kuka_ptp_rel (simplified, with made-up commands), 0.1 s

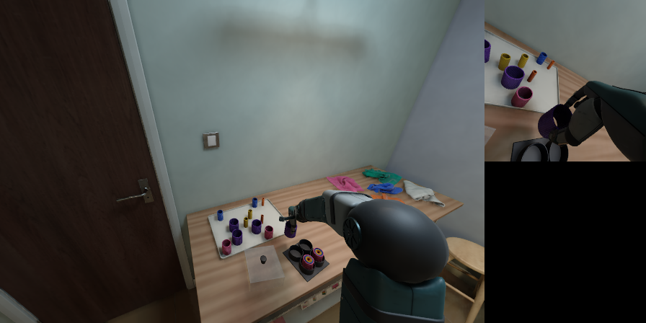R joints 5 16 117 8 0, 589 -30 924, 2 0 -100, 100 -9 2, 32, tips 15 14 124, 15 77 125, 6 45 63. Torso joints 547. Base. Camera 32 177 1530, 90 4 -44, 4 -100 0

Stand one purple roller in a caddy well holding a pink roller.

PTP_REL {A1 1.64, A2 -2.58, A3 3.69, A4 -1.13, A5 -0.23}
GRIP(16.5)
